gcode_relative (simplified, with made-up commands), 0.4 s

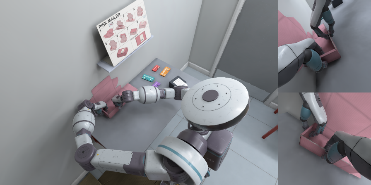R 698 -4 899, -2 2 -100, 100 4 -2, 0, tips 21 48 152, 29 66 154, 6 65 153. L 768 119 886, -1 4 -100, -9 99 4, 5, tips 22 -50 150, 29 -74 153, 6 -76 154. Base. Camera -16 449 2212, 41 -42 -81, -76 -65 -5

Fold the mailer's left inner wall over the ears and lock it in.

T2 G91 G1 X0.3 Y0.8 Z0.2 A-0.3 B0.4 C0.0 S0.0
